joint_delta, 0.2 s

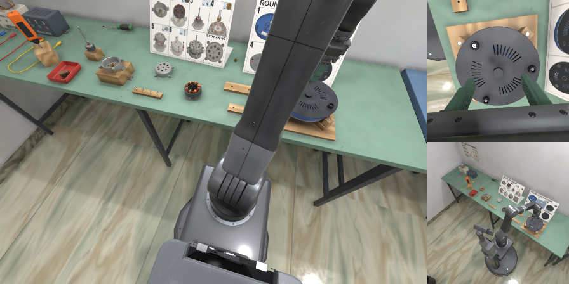R joints 15 27 80 2 72 -103, 513 -185 1015, 3 2 -100, 100 -5 3, 75. Torso joints 406. Base. Camera -103 16 1432, 50 14 -86, 26 -97 0

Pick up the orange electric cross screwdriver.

R457450527529491585500 B500500500
